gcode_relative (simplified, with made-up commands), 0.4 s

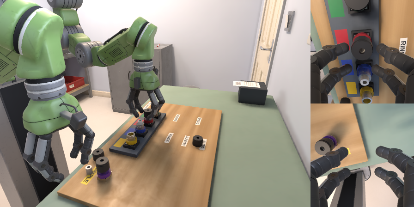R 444 -273 108, 0 0 -100, -24 -97 0, 40, tips 18 -28 147, 18 28 147, -18 28 147, -18 -28 146. L 484 39 79, 0 0 -100, 99 -11 0, 39, tips 19 28 147, 18 -27 146, -18 -24 146, -18 23 146. Base. Camera 729 -501 374, -33 85 -40, 94 35 -2

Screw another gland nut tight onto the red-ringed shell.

T1 G91 G1 X0.0 Y0.0 Z0.0 A0.0 B0.0 C0.0 S39.6
T2 G91 G1 X13.3 Y5.2 Z0.2 A0.0 B0.0 C47.3 S36.8
T2 M100 (index) 0.0 1.0 0.3
T2 M100 (middle) 0.0 -1.1 0.4
T2 M100 (ring) 0.0 1.0 0.5
